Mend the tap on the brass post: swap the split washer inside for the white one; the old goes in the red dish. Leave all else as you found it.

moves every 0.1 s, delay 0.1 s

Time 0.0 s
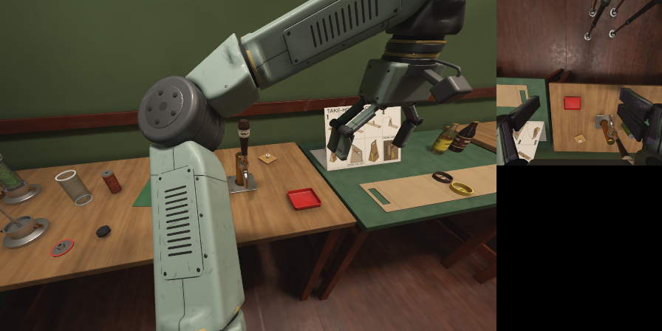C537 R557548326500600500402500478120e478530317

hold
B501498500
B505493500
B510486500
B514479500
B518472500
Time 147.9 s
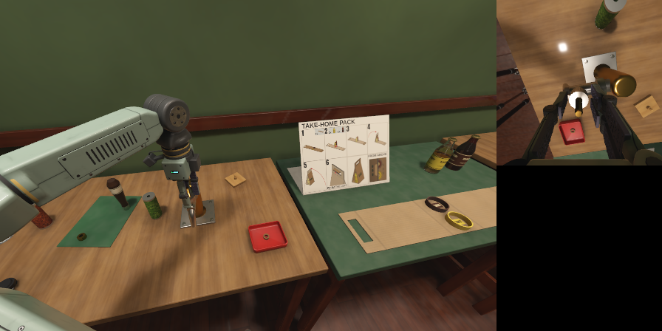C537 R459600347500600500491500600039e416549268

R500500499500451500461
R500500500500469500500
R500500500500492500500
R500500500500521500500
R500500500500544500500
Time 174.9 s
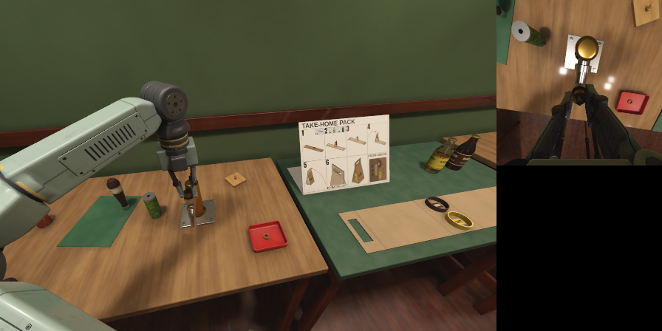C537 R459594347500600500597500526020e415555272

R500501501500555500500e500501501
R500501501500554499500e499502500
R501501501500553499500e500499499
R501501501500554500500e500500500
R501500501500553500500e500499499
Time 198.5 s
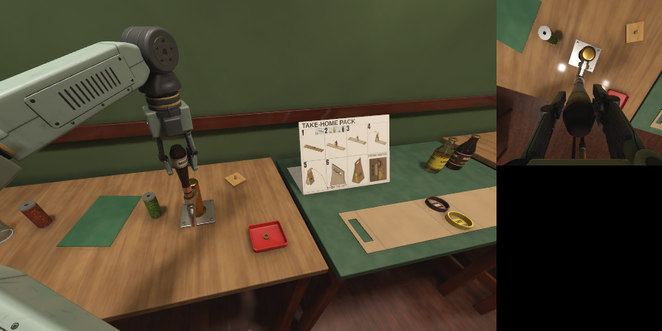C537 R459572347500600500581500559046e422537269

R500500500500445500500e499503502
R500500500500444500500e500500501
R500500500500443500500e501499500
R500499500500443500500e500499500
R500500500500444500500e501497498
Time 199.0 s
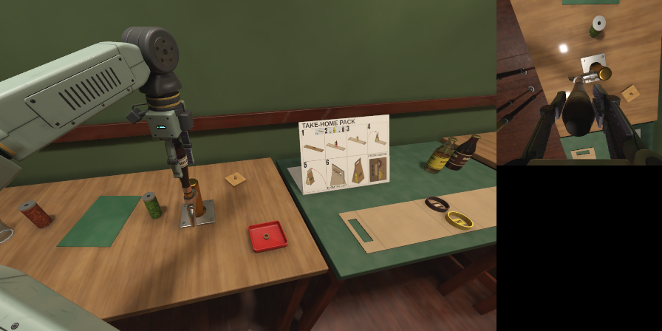C537 R459572347500600500492500600046e422537269

R500501500500448500460
R500500499500467500460
R500500500500491500460
R500500500500521500461
R500501500500545500500e490522512
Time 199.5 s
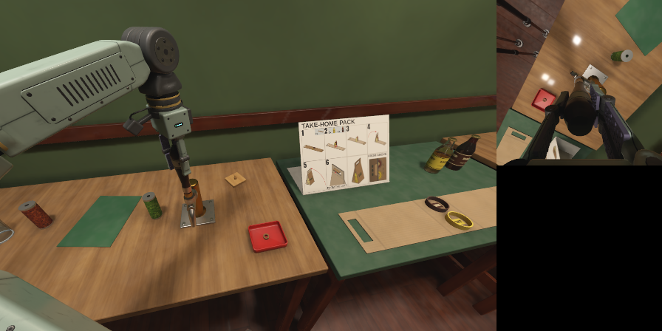C537 R459572347500600500431500572034e424534267

R500500500499555500500
R500500500500556500500
R500500500500558499500
R500500500500557499500e496513507
R500500500500557499500e498506503
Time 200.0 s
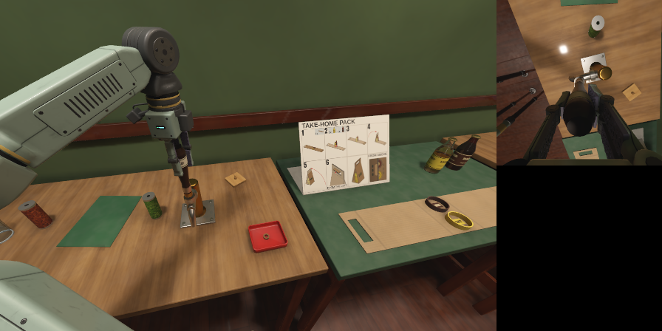C537 R459572347500600500516500599032e419545273

R500500500500556500500e500501501
R500500500500556500500e501499500
R500500501499556500500e500501501
R500500501499557500500e501498501
R500500500500557500500e500500501
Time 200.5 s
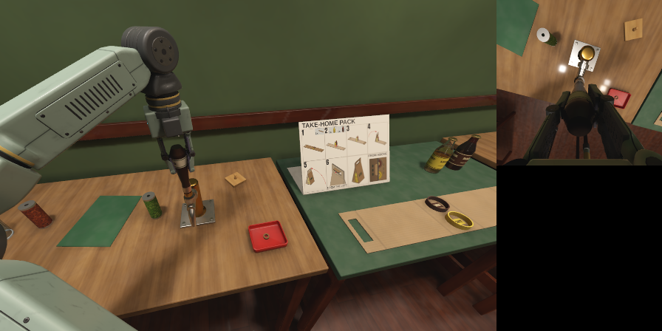C537 R459572347500600500593500537032e419546274

R500500500499557500500e500500500
R500500501499557500500e501498500
R500500501500557500500e500501501
R500500501500556500500e501498500
R500500501500557500500e501499501
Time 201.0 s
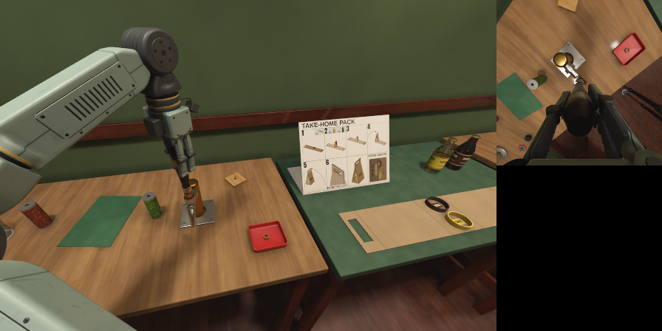C537 R458572347500600500579500439032e419547274

R501500500500556500500e501499501
R501500500500557500500e501498500
R501500500500558500500e500500501
R500500500500556500500e500499499
R500500500500554500500e500502502
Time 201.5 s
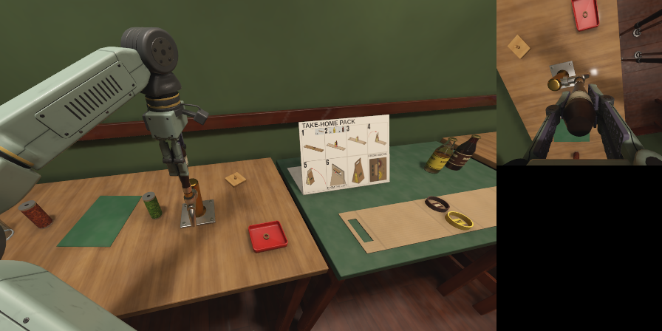C537 R459572347500600500488500401032e419546274

R500500500500534500500
hold
hold
hold
R500500500500500500513
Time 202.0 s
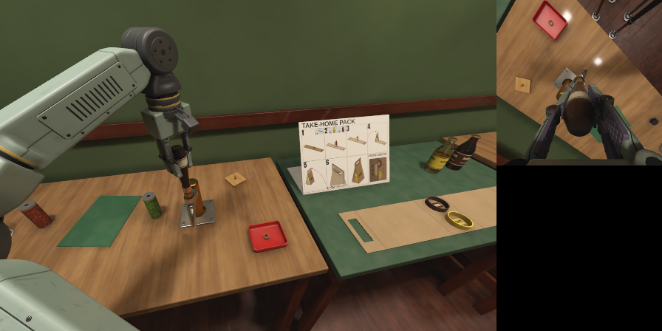C537 R459572347500600500440500420032e419547275

R500500500500496500500
R500500500500477500500
R500500500500456500500
R500500500500445500500
R500500500500444500500
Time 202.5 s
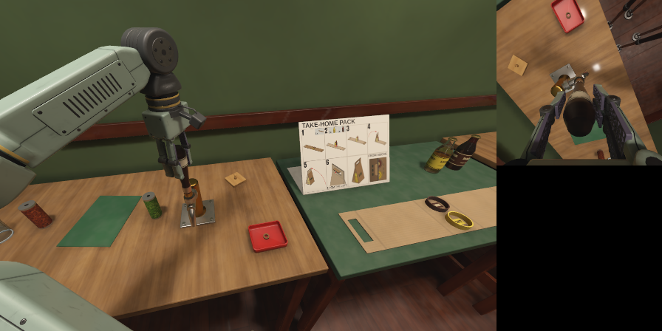C537 R459572347500600500478500402046e420544273

R500500500500442500500e506485492
R500500500500444500500e501497499
R500500500500443500500e500498499
R500500500500444500500e500500500
R500499500500443500500e501498499
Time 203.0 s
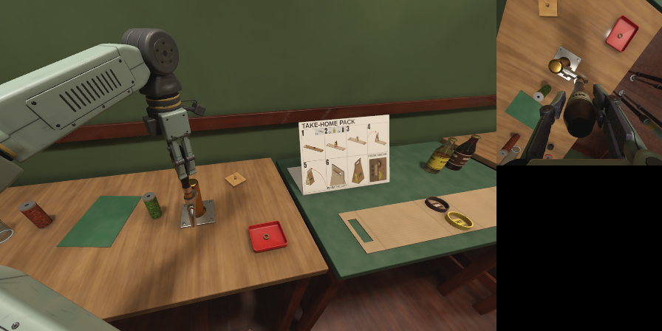C537 R459573347500600500573500431046e422538269

R500500500500442500500e501499500
R500500500500443500500e499502501
R500500500500443500500e500501500
R500500500500443500500e500500500
R500500500500442500500e499503502
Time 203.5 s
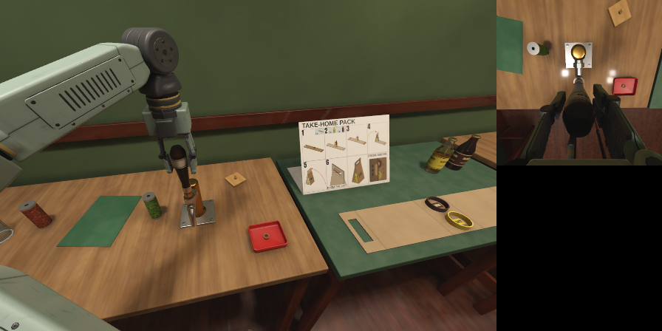C537 R459572347500600500596500528046e422538269

R500500500500443500500e500500501
R500500500500443500500e501498500
R500500499500443500500e500499500
R500500500500444500500e500501501
R500500500500444500500e500501501
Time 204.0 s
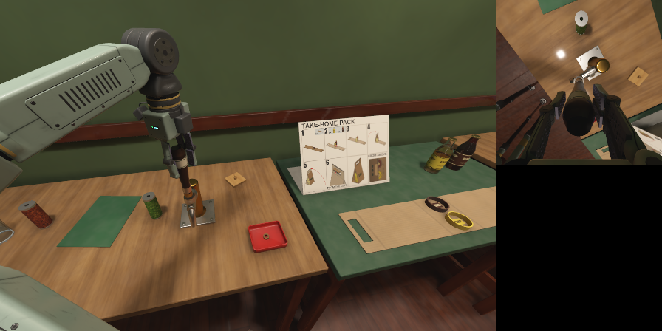C537 R459572347500600500524500597046e422538269

R500500500500444500500
R500500500500444500500e503493497
R500500500500446500460e503493497
R500500500500466499460
R500500500500491500460
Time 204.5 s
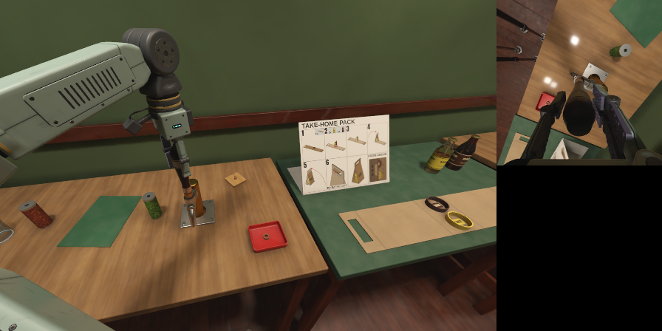C537 R459572347500600500433500574044e423536268

R500500500500521500460
R500500500500543500500
R500500500500552500500e490525514
R500500500500553500500
R500500500500554500500
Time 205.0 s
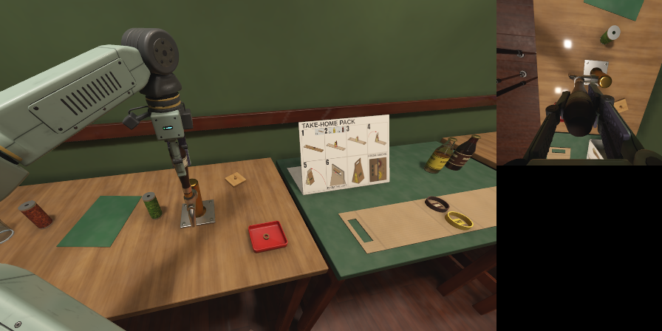C537 R459572347500600500483500599032e421541271

R500500500500554500500e498509507
R500500500500554500500e499503501
R500500500500555500500e500500500
R500500501500555500500e500502502
R500500500500554500500e500500501
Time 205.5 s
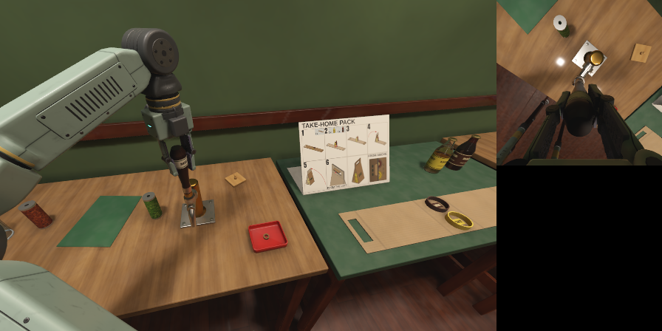C537 R459572347500600500574500568032e419546274

R500500500500553500500e501497499
R500500500500555500500e500500501
R500500501500555500500e501498500
R501500501500555500500e501499501
R501500500500554500500e501498500
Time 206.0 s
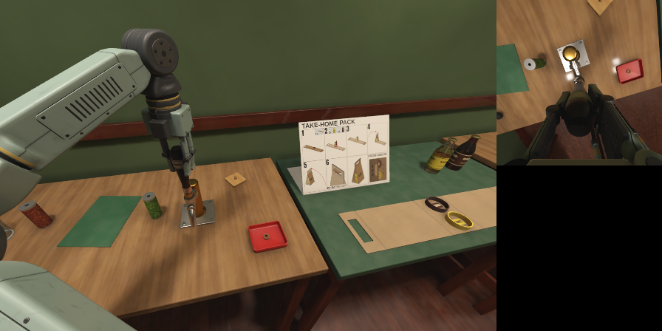C537 R459573347500600500597500476032e419546274

R500500500500555500500e500502502
R500500500500555500500e500501501
R501500501500555500500e501499500
R501500500500553500500e500500501
R501500500500555500500e500498498
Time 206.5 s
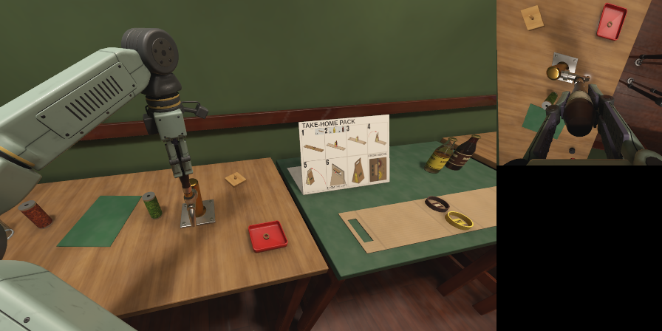C537 R459572347500600500533500406032e419546274

R501500500500554500500e500502502
R501500500500555500500e500501501
R501500500500554500500e500500501
R501500500500555500500e500498499
R501500500500555500500e501498499
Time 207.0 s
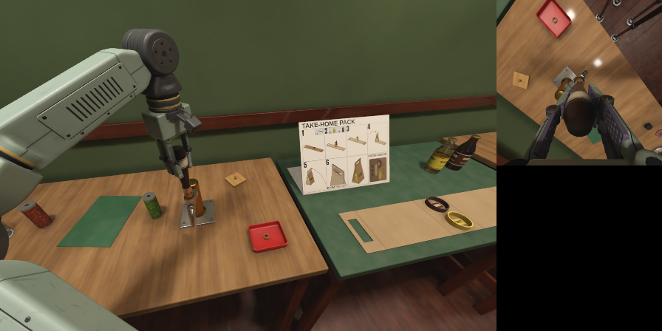C537 R459573347500600500439500420032e419547274

R501500500500555500500e500500500
R501500500500555500500e500501500
R501500500500551500500e499502501
R500500500500532500500
R500500500500512500500
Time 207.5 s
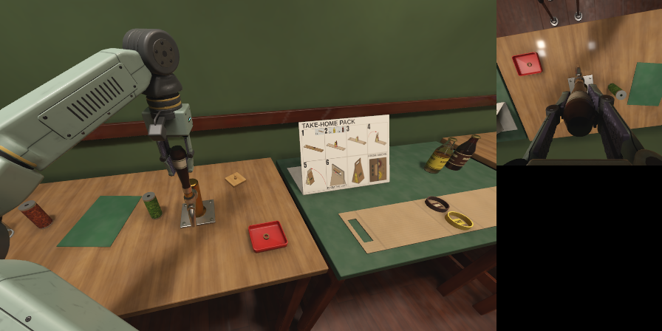C537 R459573347500600500400500502032e419547274

hold
hold
R501500500500500500513
R501500500500496500500
R500500500500477500500
R499500500500457500500e505482488
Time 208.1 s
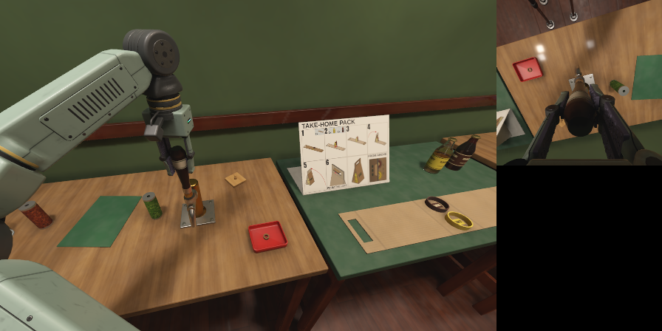C537 R459573347500600500400500505037e419547275

R499500500500448500500
R500499500500447500500
R500500500501446500500e504488491
R500500500501445500500e502494495
R500500500500445500500e501498499
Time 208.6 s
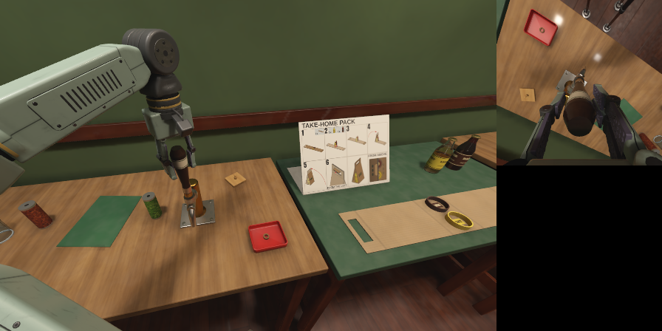C537 R459573347500600500433500426046e422538269

R500500500500446500500e499503503
R500500500500447500500e499502501
R500500500500446500500e500500500
R500500500500445500500e500501500
R500500500500446500500e501498499
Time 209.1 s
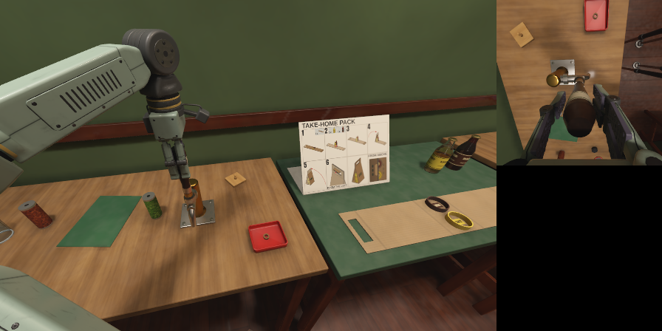C537 R459573347500600500526500403046e422538269

R500500500500445500500e500500500
R500499500500446500500e500499499
R500500500500445500500e500500500
R500500500500445500500e500500500
R500500500500446500500e499502501
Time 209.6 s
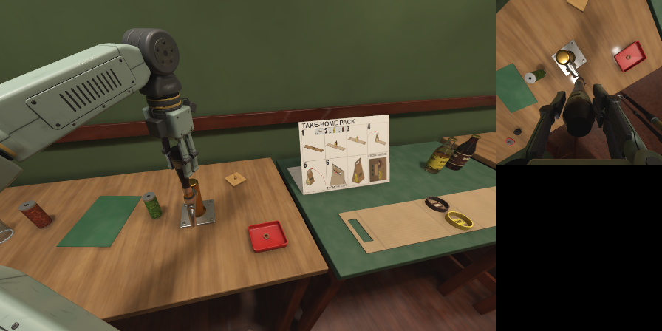C537 R459572347500600500595500469046e422538269

R500500500500446500500e499502501
R500500500500445500500e499502501
R500500500500446500500e501498499
R500500500500445500500e500500500
R500500500500445500500e501499500
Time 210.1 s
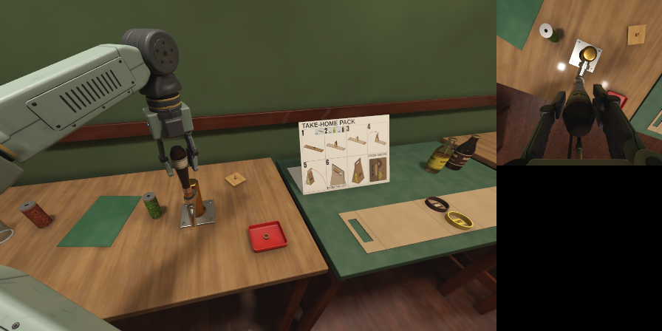C537 R459573347500600500579500562046e422538269

R500500500500447500500e500499500
R500500500500446500500e500500500
R500500500500446500500e501498499
R500500500500445500500e500500501
R500500500500445500500e502495498
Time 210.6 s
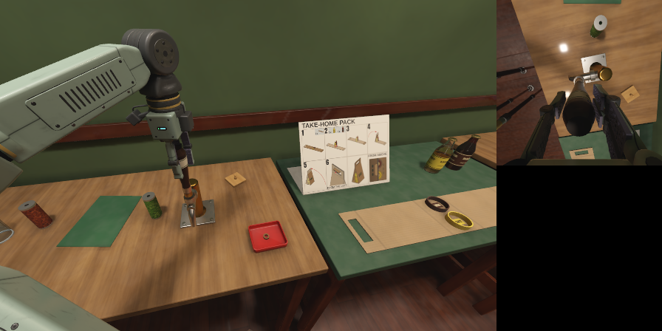C537 R459573347500600500491500600046e422538269

R500501500500449500460
R500500500500469500460
R500499500500491500460
R500500500500520500460
R500500500500542500500
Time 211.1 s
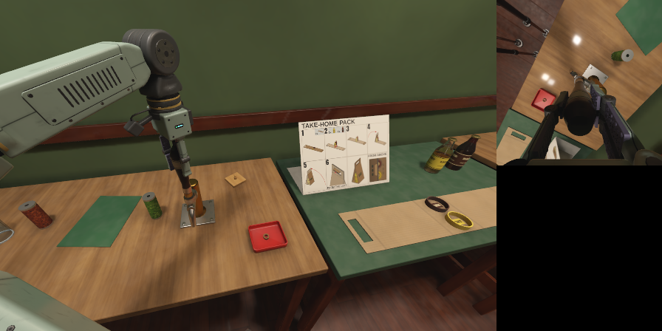C537 R459573347500600500431500572034e424534267

R500500500500551500500e490524513
R500500500500552500500
R500500500500553500500
R500500500500553499500e495514508
R500500500500553499500e498508506
